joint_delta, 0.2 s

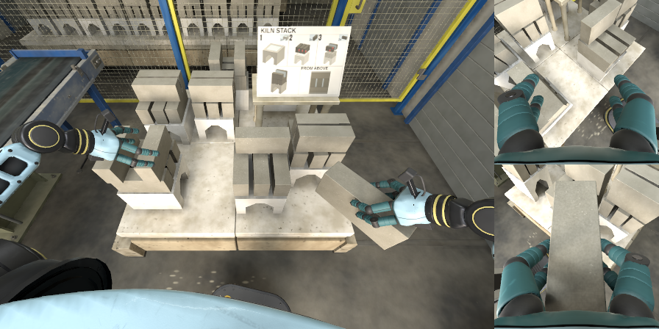R joints -21 50 14 130 74 -68 60, 411 -243 495, 41 52 -75, 79 -62 0, 58, tips 18 -38 131, 19 36 131, -19 36 131, -19 -39 131. L joints -37 58 36 113 91 -56 51, 450 397 511, 59 -40 -71, -57 -82 0, 107, tips 18 61 131, 19 -62 131, -19 -61 131, -19 61 131. Torso joints 804. Base. Head 12 54. Camera 127 12 973, 57 12 -82, 20 -98 0

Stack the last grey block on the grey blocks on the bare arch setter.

R491500518512508494503485t500527494i500460486m500460486r500541487 L497495504501500498496500t500500500i500500500m500499500r500499500 T501 B505486563
